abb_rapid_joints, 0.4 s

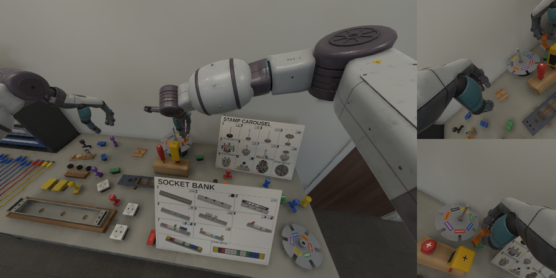R joints 123 13 -110 98 -118 77 -78, 733 121 1016, -2 -1 -100, 98 -18 -2, 15, tips 21 41 153, 34 77 155, 9 75 155. L joints 65 73 -32 104 78 -68 4, 698 471 1087, 0 0 -100, -95 32 0, 38, tips 21 -29 153, 34 -87 155, 9 -87 154. Torso joints 487. Base. Head 0 42. Camera 195 0 1458, 74 0 -67, 0 -100 0
T_ROB_R: MoveAbsJ [123.5,13.4,-109.9,98.3,-117.9,76.7,-77.9], vmax, fine, tool0;
T_ROB_R: g_MoveTo 15.4;
T_ROB_R: Set_thumb [21.1,40.5,153.3];
T_ROB_R: Set_index [34.3,77.3,154.7];
T_ROB_R: Set_middle [9.3,75.4,154.5];
T_ROB_L: MoveAbsJ [65.4,73.1,-31.9,103.9,78.2,-68.0,4.5], vmax, fine, tool0;
T_ROB_L: g_MoveTo 37.9;
T_ROB_L: Set_thumb [20.9,-28.8,153.5];
T_ROB_L: Set_index [33.7,-87.3,155.1];
T_ROB_L: Set_middle [9.0,-86.9,154.3];
Set_torso [487.1];
Set_base [0.0,0.0,0.0];
Set_head [0.0,42.1];

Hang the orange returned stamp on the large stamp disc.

T_ROB_R: MoveAbsJ [120.6,7.8,-108.7,88.6,-118.8,64.3,-95.4], vmax, fine, tool0;
T_ROB_R: g_MoveTo 0.4;
T_ROB_R: Set_thumb [22.0,50.5,150.5];
T_ROB_R: Set_index [33.2,71.7,153.0];
T_ROB_R: Set_middle [9.2,70.9,152.9];
T_ROB_L: MoveAbsJ [65.3,73.2,-31.9,103.9,78.3,-67.9,4.5], vmax, fine, tool0;
T_ROB_L: g_MoveTo 38.1;
T_ROB_L: Set_thumb [20.9,-28.3,153.5];
T_ROB_L: Set_index [33.6,-87.3,155.1];
T_ROB_L: Set_middle [9.0,-86.6,154.6];
